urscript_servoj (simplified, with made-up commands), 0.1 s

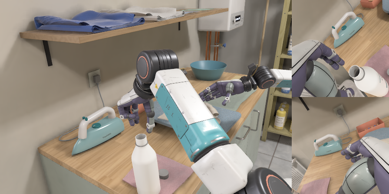R joints 114 32 -81 108 -106 37 -72, 547 141 1072, -15 89 -42, 99 15 -3, 93, tips 15 -10 122, 21 103 119, 4 105 123, -13 105 119, -28 102 98. L joints 30 113 13 87 108 -86 14, 435 521 1128, -2 -5 -100, -98 -20 3, 50, tips 15 -15 122, 23 -80 123, 7 -80 123, -9 -31 78, -18 -32 70. Torso joints 209. Camera -93 780 1459, 82 -43 -39, -48 -87 -5
right: servoj([1.9969, 0.5514, -1.4116, 1.8839, -1.8434, 0.6477, -1.2577])
right: rq_move(0)
right: set_thumb([0.015, -0.010, 0.122])
right: set_index([0.021, 0.103, 0.119])
right: set_middle([0.004, 0.105, 0.123])
right: set_ring([-0.013, 0.105, 0.119])
right: set_little([-0.028, 0.102, 0.098])
left: servoj([0.5320, 1.9802, 0.2220, 1.5167, 1.8851, -1.5014, 0.2383])
left: rq_move(118)
left: set_thumb([0.015, -0.015, 0.122])
left: set_index([0.023, -0.080, 0.123])
left: set_middle([0.007, -0.080, 0.123])
left: set_ring([-0.009, -0.031, 0.078])
left: set_little([-0.018, -0.032, 0.070])
set_torso([0.209])

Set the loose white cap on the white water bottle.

right: servoj([1.8417, 0.5030, -1.3824, 1.9025, -2.1232, 0.5494, -1.0520])
left: servoj([0.5037, 1.9786, 0.2160, 1.5184, 1.8728, -1.4726, 0.2720])
left: set_index([0.023, -0.081, 0.123])
left: set_little([-0.018, -0.032, 0.071])
